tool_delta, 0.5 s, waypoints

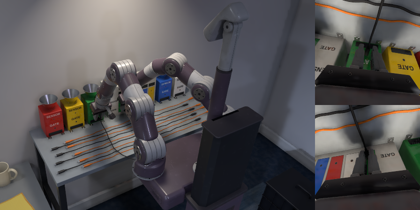R -110 1052 1473, -23 91 35, -83 0 -55, 10. L -236 1053 1387, -22 91 35, -84 0 -55, 21. Base. Camera 1907, 4 57 82, 100 -7 0

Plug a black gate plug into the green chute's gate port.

R493500501500501500490 L501500498500500500500 B499500500
